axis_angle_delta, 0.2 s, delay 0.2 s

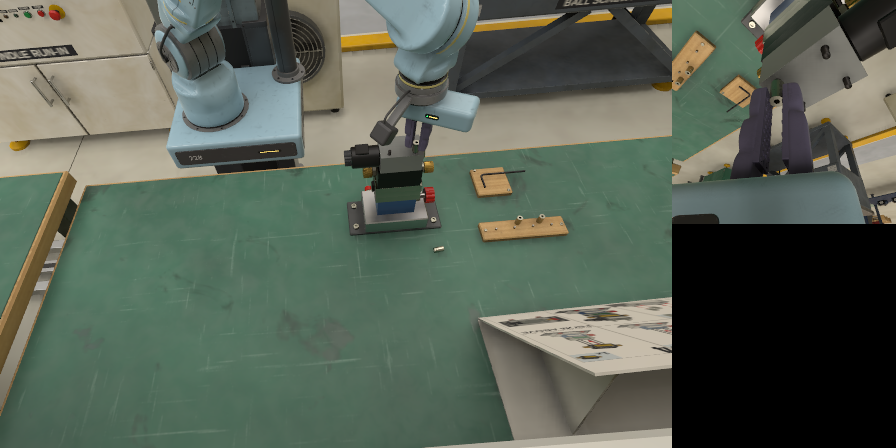R 437 411 221, 0 1 -100, -47 -88 -1, 9. Base. Camera 873 287 654, -56 -1 -83, 6 100 -5

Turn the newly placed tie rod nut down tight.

position: -0.1 0.2 0.0; rotation: 0.00 0.00 -1.00 22.5; gripper: 0.0
base: 0.0 0.0 0.0
